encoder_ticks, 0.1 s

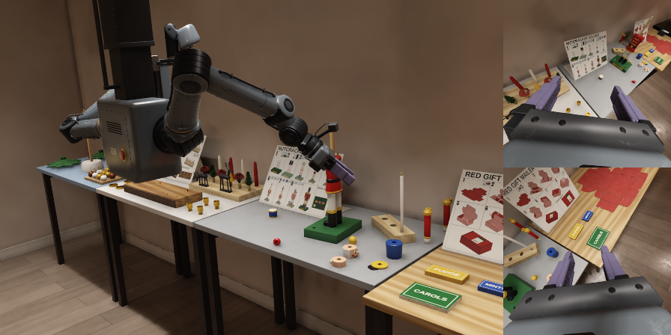R joints 28 135 -49 128 -33 -18 -30, 355 -650 1144, 54 -50 -68, -68 -73 0, 50. L joints 112 115 -79 121 -61 34 -101, 385 452 1250, 69 -55 -48, -62 -78 0, 94. Torso joints 432. Base. Camera -675 -1642 1532, 55 80 -23, 81 -58 -7
2366,3588,1495,3502,1676,1845,1707,50,3322,3354,1151,3426,1351,2439,899,94,432,0,0,2048

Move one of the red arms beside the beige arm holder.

2368,3589,1492,3502,1679,1846,1704,50,3322,3354,1151,3428,1351,2438,900,94,432,3,1,2059
